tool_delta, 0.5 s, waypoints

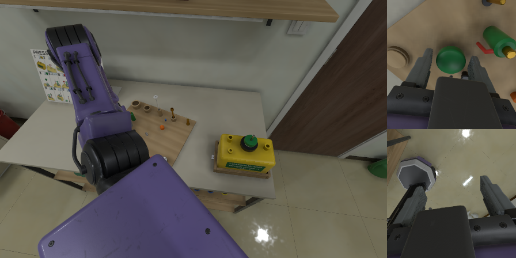R 652 281 -250, 0 100 0, 67 0 -74, 94. L -381 707 499, 0 100 -1, 90 1 44, 63. Base. Head 48 56. Camera 746, 0 83 56, 100 0 0

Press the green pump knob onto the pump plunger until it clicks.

R500500500 L499502489500500501479 B500500500
